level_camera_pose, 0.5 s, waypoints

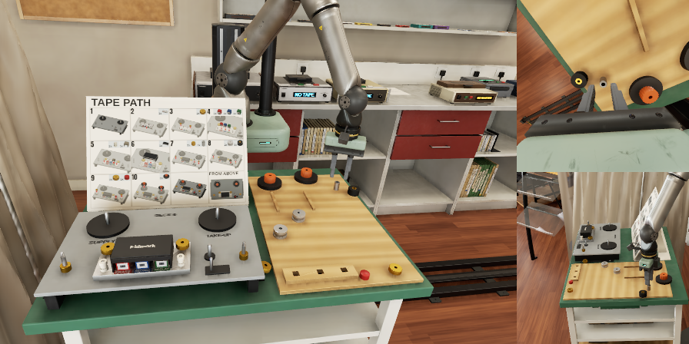R 266 446 894, 0 100 0, -97 0 26, 29. Base. Camera 509, 2 45 89, 100 -5 0
R567612473500600500403500526029 B500500500

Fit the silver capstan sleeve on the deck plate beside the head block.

R566620473501600500403501526029
